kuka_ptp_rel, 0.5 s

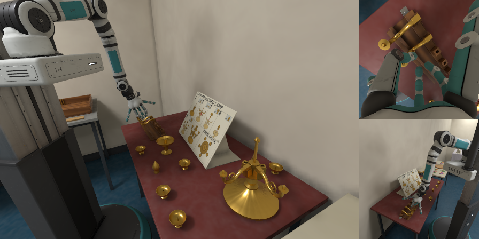R joints -83 69 101 -119 17 -102, 191 518 113, 29 27 -92, 55 -84 -7, 26, tips 0 -21 146, 113 -37 129, 13 17 147, -12 16 146, -113 -37 129. Torso joints 898. Base. Camera 629 -553 544, -15 91 -40, 99 14 -7

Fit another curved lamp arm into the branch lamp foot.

PTP_REL {A1 0.01, A2 4.47, A3 -5.44, A4 1.11, A5 -0.60, A6 -2.50}
GRIP(26.7)
